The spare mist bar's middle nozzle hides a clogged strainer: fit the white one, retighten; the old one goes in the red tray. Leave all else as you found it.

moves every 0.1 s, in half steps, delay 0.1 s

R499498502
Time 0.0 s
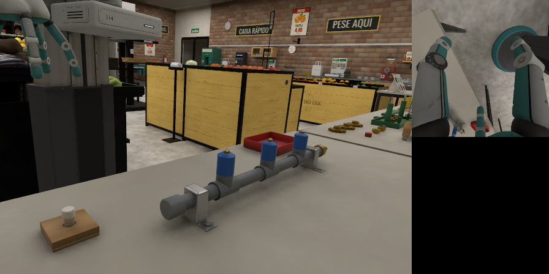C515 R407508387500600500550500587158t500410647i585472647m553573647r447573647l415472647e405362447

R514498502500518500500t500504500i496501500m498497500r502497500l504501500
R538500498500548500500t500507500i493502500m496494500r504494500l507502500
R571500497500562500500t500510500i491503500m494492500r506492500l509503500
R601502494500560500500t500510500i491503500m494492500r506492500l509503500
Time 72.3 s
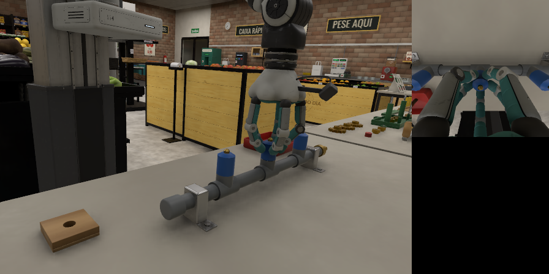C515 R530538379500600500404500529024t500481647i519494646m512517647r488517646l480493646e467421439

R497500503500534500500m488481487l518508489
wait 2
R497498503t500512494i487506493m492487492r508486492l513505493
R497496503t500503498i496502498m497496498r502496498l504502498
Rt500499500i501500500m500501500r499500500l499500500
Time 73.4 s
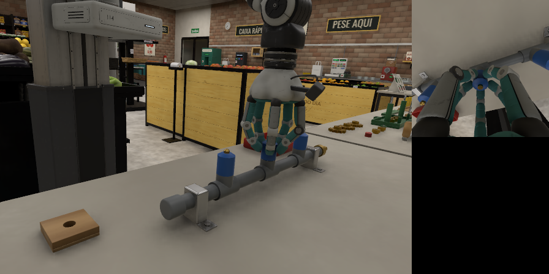C515 R530538379500600500414500550029t500479647i521493647m513519647r487519647l478493646e467420439

R498496501500398500500t500491499i507498500l492498500
R498496501500394500500t500495500i504498501m502503501r498502501l496499501
R499496502500394500500t500499500l500500501
R500498500500396500500t500501500
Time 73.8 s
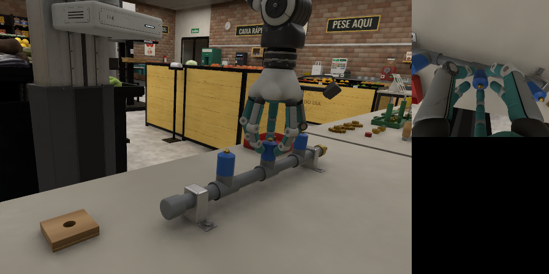C515 R530537379500600500402500483043t500470646i527491646m517524646r483523647l471491646e467420439

R498498499500396500500m500499500
R498496501500394500500t500501500
R498496501500394500500
R498498501500396500500
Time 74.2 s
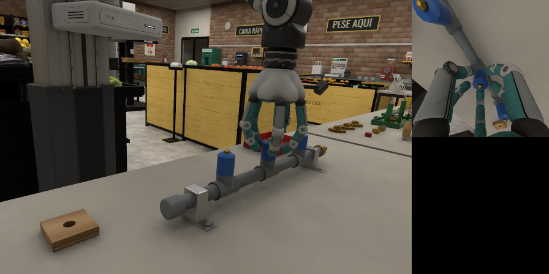C515 R530537379500600500444500417042t500471646i527491647m517523647r483523647l472491647e467420439

R498498501500418500500
R498496499500460500500
hold
hold
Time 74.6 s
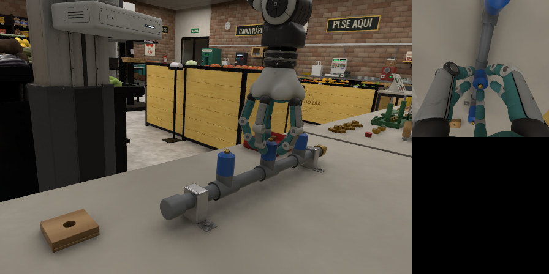C515 R530537379500600500497500400041t500471646i527491647m517523647r483523647l472491647e467420439

hold
R498500501t500503500i497501500m497496500r503496500l504501500
R498502501t500505500i495502500m496495500r504495500l505502500
Ri495502500l506502500
Rt500505500i495502499m496495499r504495499l506502499
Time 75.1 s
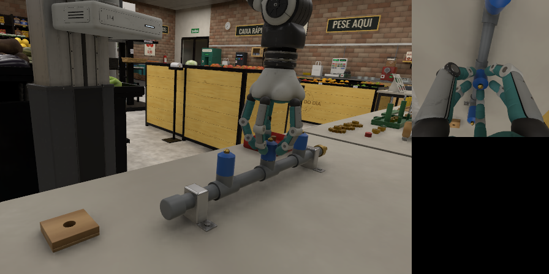C515 R530538379500600500497500400035t500474646i525492647m515521647r485521647l475492647e467420439

R499498502t500505500i495502499m496495499r504495499l506502499
R499498502501508498500t500505500i495502500m498497500r503495500l505502500
R498498501501544498500t500503498i495502498m496494497r504495497l506502497
R498500501500582500500t500512493i484505490m489484489r512484488l518505489
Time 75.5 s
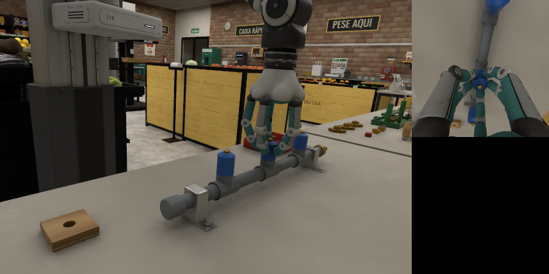C515 R530538379500600500495500400027t500479647i521493647m513518648r487517648l479494647e467420439

R499500502500602500500t500520487i473509481m482476479r517475479l528508480
R499498502500606500500t500522486i470511478m480474477r518473477l530509478
R499498502500606500500t500521487i472511480m480475478r517474478l529509479
R499496502500606500500
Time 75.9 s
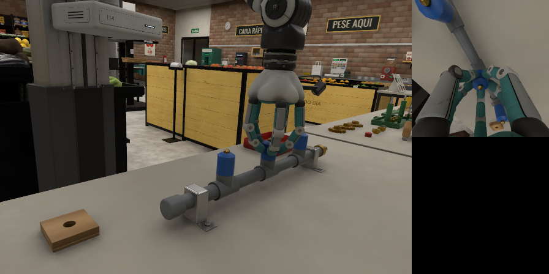C515 R530538379500600500432500427023t500480645i519493646m512516646r489516646l481494646e467421439

R498496501500606500500
R498498501500606500500i472512480r516473479
R498498499498606499500
R498498499498606499500i473515480m477478479r512471479l529505481
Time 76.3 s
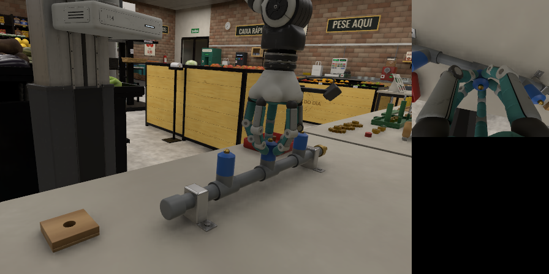C515 R530538379500600500400500498024t500480645i519491646m515514646r492518646l481496645e467421439

R498498499500582500500i473516480m475479479r509470480l529501482
R498496501500540500500i477520481m472483479r506467479l531494481
R498496501500512500500i479523482m470486480r505466479l531489482
Ri480525482m469487480r503466479l531487481
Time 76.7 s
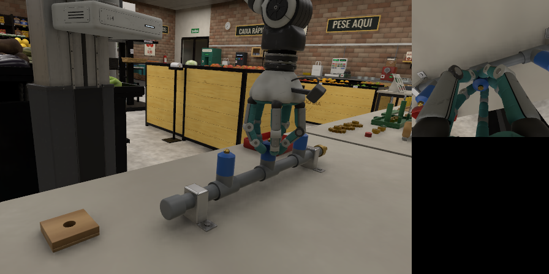C515 R530538379500600500414500551024t500480645i515486644m518509645r497520645l481503644e467421439

Ri481527482m468488480r502465479l532486481
Rt501520487i481528481m467488479l533484480
Rt501521487i482529481m466489479r501464478l533483480
Rt501521487i482530481m465490479r500463478l533481480
